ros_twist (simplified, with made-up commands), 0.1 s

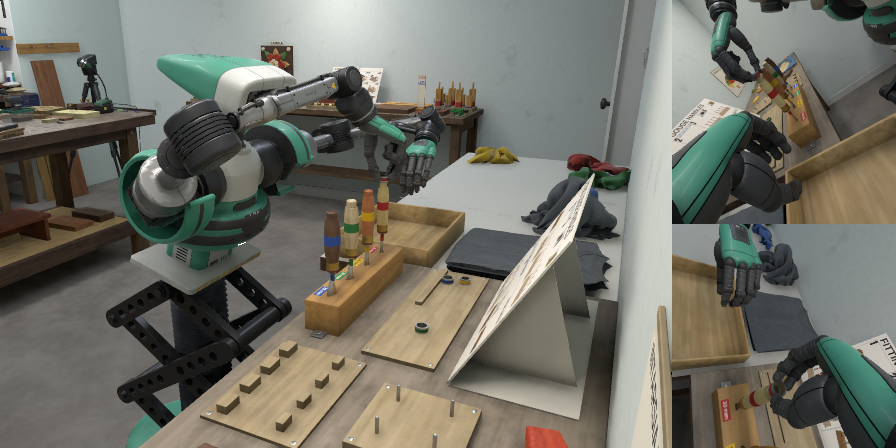R 449 66 237, -1 1 -100, 65 76 0, 13, tips 14 33 124, 24 62 125, 6 60 125, -10 43 56, -22 42 51. L 427 291 149, 3 -34 -94, -8 94 -34, 34, tips 15 -22 125, 21 -71 125, 4 -71 126, -12 -72 122, -27 -74 109. Base. Camera 901 -1038 524, -43 84 -32, 89 45 0

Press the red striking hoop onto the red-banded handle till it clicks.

right_twist: {linear: {x: -0.001, y: -0.002, z: -0.021}, angular: {x: 0.00, y: 0.00, z: 0.00}}
right_gripper: {position: 0.000}
right_thumb: {thumb_x: -0.001, thumb_y: -0.012, thumb_z: 0.002}
right_index: {index_x: -0.005, index_y: 0.015, index_z: 0.009}
right_middle: {middle_x: 0.010, middle_y: 0.014, middle_z: 0.002}
right_ring: {ring_x: 0.000, ring_y: 0.000, ring_z: 0.000}
right_little: {little_x: 0.000, little_y: 0.000, little_z: 0.000}
left_twist: {linear: {x: 0.000, y: 0.000, z: 0.000}, angular: {x: 0.00, y: 0.00, z: 0.00}}
left_gripper: {position: 0.034}
left_thumb: {thumb_x: 0.000, thumb_y: 0.000, thumb_z: 0.000}
left_index: {index_x: 0.000, index_y: 0.000, index_z: 0.000}
left_middle: {middle_x: 0.000, middle_y: 0.000, middle_z: 0.000}
left_ring: {ring_x: 0.000, ring_y: 0.000, ring_z: 0.000}
left_little: {little_x: 0.000, little_y: 0.000, little_z: 0.000}
cmd_vel: {linear: {x: 0.000, y: 0.000}, angular: {z: 0.00}}
